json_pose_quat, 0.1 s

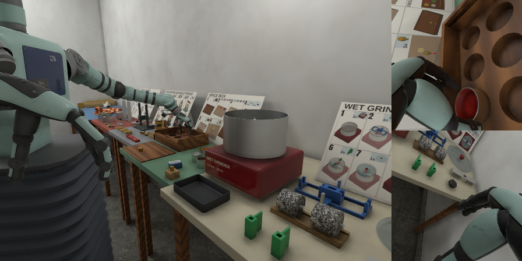R 310 -428 261, 0 0 -100, 100 0 0, 81, tips 13 -10 103, 18 89 104, 3 90 105. L 509 554 54, 9 19 -98, -89 46 1, 34, tips 13 -7 105, 13 -71 106, 5 -37 61. Base. Camera 445 -671 364, 10 97 -24, 99 -10 -2
{"right": {"position": [0.310, -0.428, 0.261], "rotation": [0.001, -0.707, -0.707, 0.000], "gripper": 0.081, "thumb": [0.013, -0.010, 0.103], "index": [0.018, 0.089, 0.104], "middle": [0.003, 0.090, 0.105]}, "left": {"position": [0.509, 0.554, 0.054], "rotation": [0.087, -0.518, 0.849, 0.057], "gripper": 0.034, "thumb": [0.013, -0.007, 0.105], "index": [0.013, -0.071, 0.106], "middle": [0.005, -0.037, 0.061]}, "base": [0.000, 0.000, 0.000]}

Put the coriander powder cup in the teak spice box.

{"left": {"position": [0.513, 0.546, 0.082], "rotation": [0.087, -0.520, 0.848, 0.055], "index": [0.012, -0.071, 0.106], "middle": [0.005, -0.037, 0.062]}}
